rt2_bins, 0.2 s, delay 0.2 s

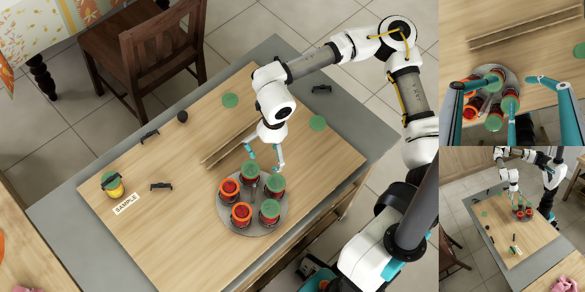R 452 -48 141, -1 0 -100, -72 -69 0, 71, tips 0 -42 200, 36 21 199, -37 21 199. Base. Camera 33 514 1461, 36 -32 -88, -67 -75 0

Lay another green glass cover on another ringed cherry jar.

0 164 114 119 128 128 128 151 128 128 128 128 128 128 128 128 128 128 128 128
